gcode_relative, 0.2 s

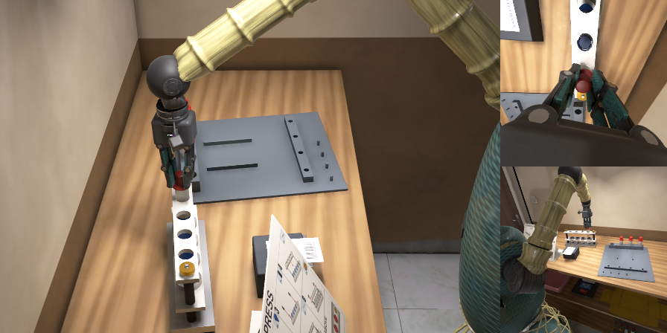R 784 88 214, -3 1 -100, 97 23 -2, 23. Base. Camera 200 1129 1088, 31 -75 -59, -93 -37 -2

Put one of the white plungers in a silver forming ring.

G91 G1 X0.4 Y0.1 Z-21.1 A0.0 B0.0 C0.0 S0.0
